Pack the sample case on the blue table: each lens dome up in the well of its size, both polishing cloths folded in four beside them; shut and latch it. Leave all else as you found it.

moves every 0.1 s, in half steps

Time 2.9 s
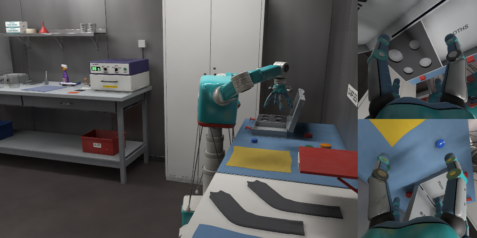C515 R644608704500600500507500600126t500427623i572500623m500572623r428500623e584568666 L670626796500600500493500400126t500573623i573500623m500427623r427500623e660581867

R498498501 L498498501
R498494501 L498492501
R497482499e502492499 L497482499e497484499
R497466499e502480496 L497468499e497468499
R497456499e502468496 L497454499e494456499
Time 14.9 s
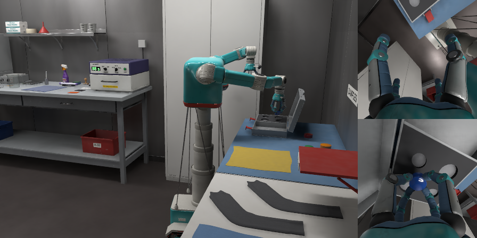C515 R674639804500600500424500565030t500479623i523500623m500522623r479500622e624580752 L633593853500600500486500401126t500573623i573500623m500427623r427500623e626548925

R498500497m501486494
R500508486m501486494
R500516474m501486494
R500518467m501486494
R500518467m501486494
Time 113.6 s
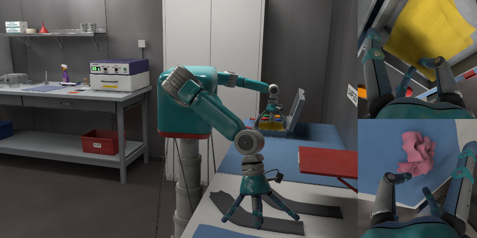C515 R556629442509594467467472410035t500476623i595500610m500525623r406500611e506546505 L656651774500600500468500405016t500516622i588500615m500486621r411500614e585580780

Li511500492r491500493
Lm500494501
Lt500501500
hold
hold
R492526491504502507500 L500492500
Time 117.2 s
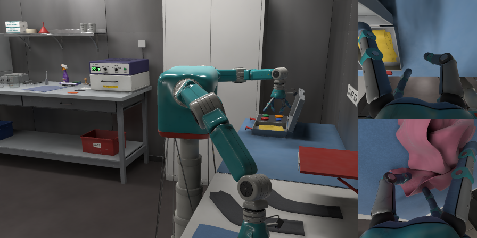C515 R553658434498597474468475409035t500476623i595500610m500525623r406500611e527567502 L646618715500600500545500410040t500527623i595500610m500473623r404500608e598572769

hold
Rt500503500m500495500r497500498
Rt500504500
Rt500504500m500494500
Rt500504500m500494499
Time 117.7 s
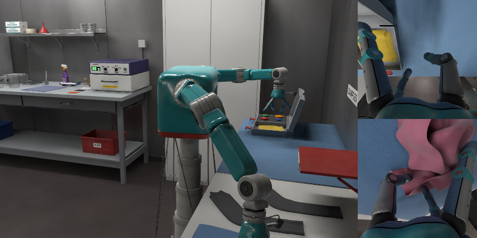C515 R553658434498597474468475409027t500479623i595500610m500520623r404500609e527567502 L646618715500600500545500410040t500527623i595500610m500473623r404500608e598572769

Rt500504501m500494500
Rt500504500m500495500
Rt500505500m500495500
Rt500506500m500495500
Rm500494500
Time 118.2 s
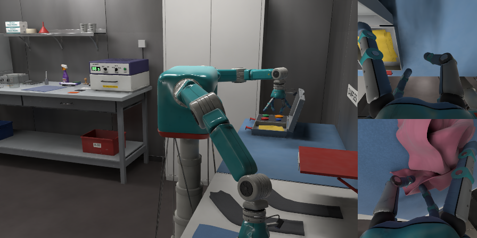C515 R553658434498597474468475409015t500485623i595500610m500513623r404500609e527567502 L646618715500600500545500410040t500527623i595500610m500473623r404500608e598572769

Rt500505500m500495500
Rt500505500m500494500
Rt500506500m500494500
Rt500505500m500494500
Rt500506500m500493502
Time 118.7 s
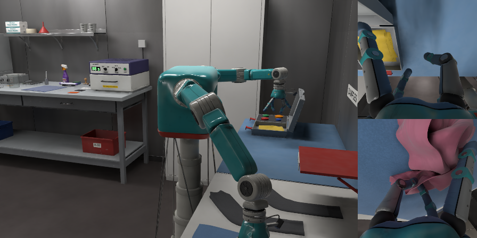C515 R553658434498597474468475409000t500493624i595500610m500506625r404500609e527567502 L646618715500600500545500410040t500527623i595500610m500473623r404500608e598572769

Rt500506499m500492500
Rt500507499
Rt500505498
Rt500508495i500500499m500485493r502500502
Rt500512493i498500502m500479490r505500504
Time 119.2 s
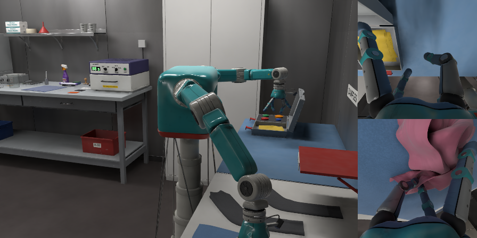C515 R553658434498597474468475409000t500495625i594500611m500506628r404500609e527567502 L646618715500600500545500410040t500527623i595500610m500473623r404500608e598572769

Rt500513492i495500504m500477488
R497494499i494500505r505500504
R499474498i494500504r505500504
R500454500i495500504r505500504
R498444501i496500503r506500504
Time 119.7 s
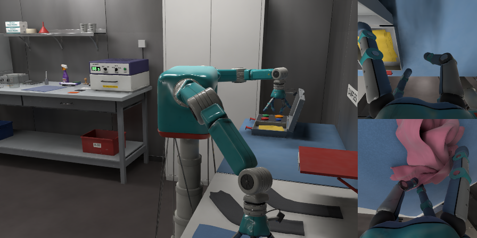C515 R553653434498597474468475409000t500494625i587500616m500505627r411500615e525563502 L646618715500600500545500410040t500527623i595500610m500473623r404500608e598572769

R498444501i495500503r506500504
R497446499i498500501r506500504
R497450499r506500503
R500468500i498500501r504500502
R500486500i497500502
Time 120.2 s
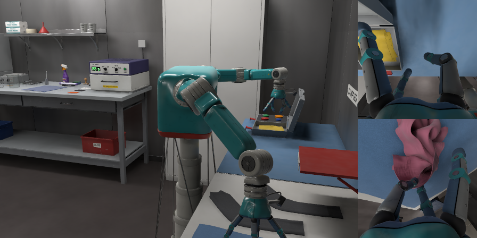C515 R553641434498597474468475409000t500494625i583500618m500505627r420500620e520555502 L646618715500600500545500410040t500527623i595500610m500473623r404500608e598572769

Ri496500502r503500501
R498496501r503500502
R498496501r503500502
Ri498500501r503500501
Ri497500501r501500500
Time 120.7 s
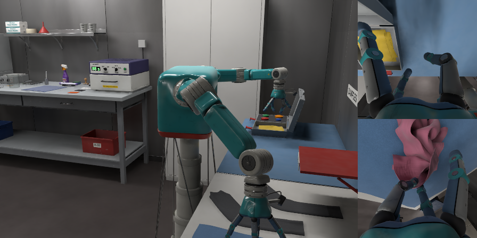C515 R553640434498597474468475409000t500494625i579500620m500505627r423500622e520555503 L646618715500600500545500410040t500527623i595500610m500473623r404500608e598572769

R502480506t500515491m500476486
R505442518t500516491m500475486r501500500
R508412526i498500501r501500500
R508402531
R508404531t500516490
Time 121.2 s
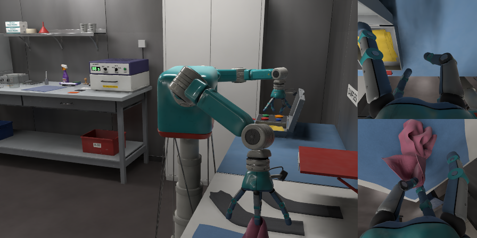C515 R555622440498596474468475409000t500494625i575500622m500504627r425500622e511547504 L646618715500600500545500410040t500527623i595500610m500473623r404500608e598572769

R510406529
R510404529
R510404529
R510404529
R510406529
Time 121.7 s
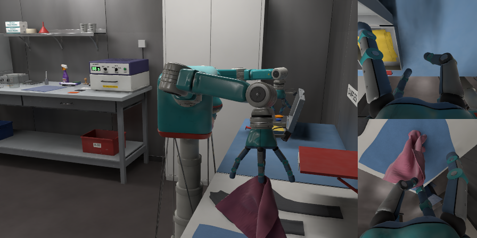C515 R557597448498596474468475409000t500493625i575500622m500504627r425500622e502543506 L646618715500600500545500410040t500527623i595500610m500473623r404500608e598572769

R507406529
R508406531
R510406529
R510406529
R510408534
